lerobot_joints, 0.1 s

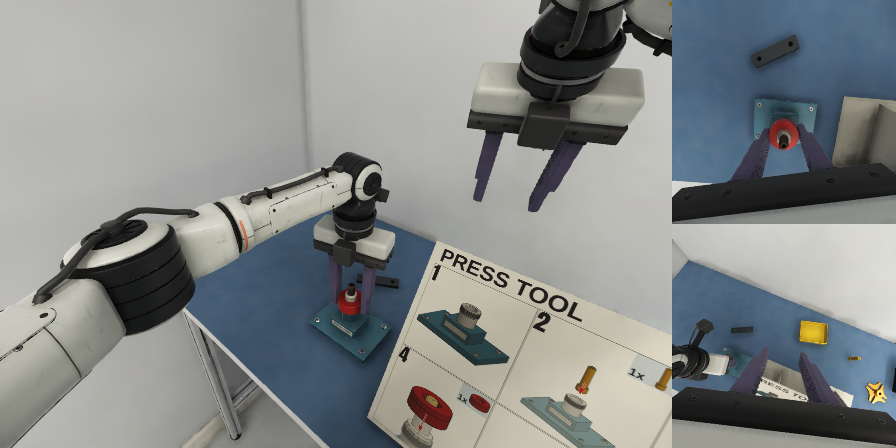R joints 108 32 -77 91 -99 107 76, 549 -182 1199, 40 -14 -90, -34 -94 0, 55. L joints 84 -2 -83 41 80 -91 -158, 591 19 939, 0 0 -100, -37 -93 -1, 49. Torso joints 403. Base. Camera 159 8 1393, 84 8 -54, 9 -100 0
{"right_j1.pos": 108.1, "right_j2.pos": 31.6, "right_j3.pos": -76.9, "right_j4.pos": 91.3, "right_j5.pos": -99.4, "right_j6.pos": 107.1, "right_j7.pos": 75.8, "right_grip.pos": 43, "left_j1.pos": 84.2, "left_j2.pos": -2.3, "left_j3.pos": -82.9, "left_j4.pos": 41.3, "left_j5.pos": 80.3, "left_j6.pos": -90.5, "left_j7.pos": -158.5, "left_grip.pos": 38, "t1.pos": 403.1, "forward.pos": 0.0, "left.pos": 0.0, "turn_left.pos": 0.0}

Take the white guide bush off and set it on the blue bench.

{"right_j1.pos": 108.3, "right_j2.pos": 31.6, "right_j3.pos": -76.9, "right_j4.pos": 91.1, "right_j5.pos": -99.4, "right_j6.pos": 107.2, "right_j7.pos": 75.6, "right_grip.pos": 43, "left_j1.pos": 85.2, "left_j2.pos": -3.0, "left_j3.pos": -85.0, "left_j4.pos": 39.7, "left_j5.pos": 82.9, "left_j6.pos": -90.0, "left_j7.pos": -162.7, "left_grip.pos": 7, "t1.pos": 401.7, "forward.pos": 0.0, "left.pos": 0.0, "turn_left.pos": 0.0}
